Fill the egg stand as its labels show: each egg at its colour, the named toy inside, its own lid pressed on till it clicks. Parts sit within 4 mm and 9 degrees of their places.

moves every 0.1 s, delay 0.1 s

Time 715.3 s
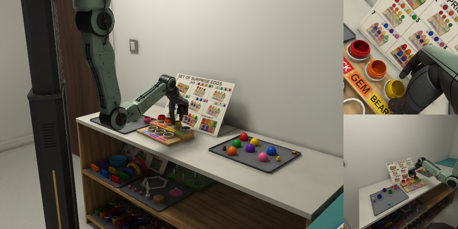C518 R504653705500600500554500584039t519516649i520595650m508553581r487551572e435622617

R478483518m500500506r500498505
R468491527m500499505r500498504
R461500532r500499502
R459505534r500500502
R459507533r500500501
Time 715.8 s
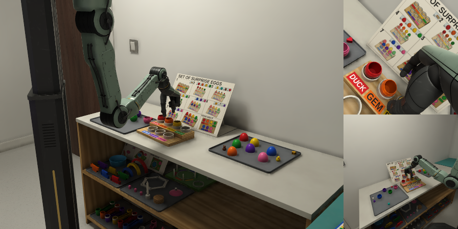C518 R488648718500600499554500584041t520514649i520598650m508552589r487548579e433621622

R459508533m500500501
R459508533
R459507534
R459508534
R459508533
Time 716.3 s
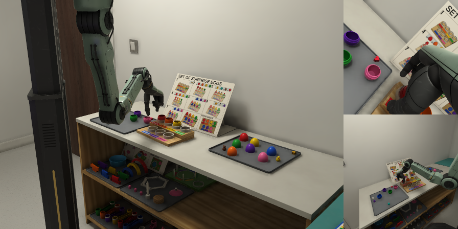C518 R465653737501600499554500584041t520514649i520598650m508552590r487548580e430620631

R459508533
R460508533
R462510531
R470512524
R480511516
